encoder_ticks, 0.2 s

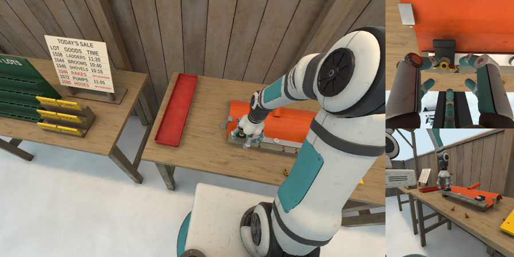R joints -5 20 129 0 31 148, 459 35 110, 0 0 -100, -80 -60 0, 74, tips 0 -47 147, 42 -14 147, 26 36 146, -26 36 147, -42 -13 147. Torso joints 751. Base. Camera 10 200 833, 52 10 -85, 20 -98 0
1992,2271,3518,2050,2401,3727,74,0,-47,147,42,-14,147,26,36,146,-26,36,147,-42,-13,147,751,0,0,2048

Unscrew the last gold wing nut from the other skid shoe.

1991,2270,3519,2051,2402,3725,72,0,-46,147,41,-13,147,26,36,146,-26,36,146,-41,-14,147,751,0,0,2048
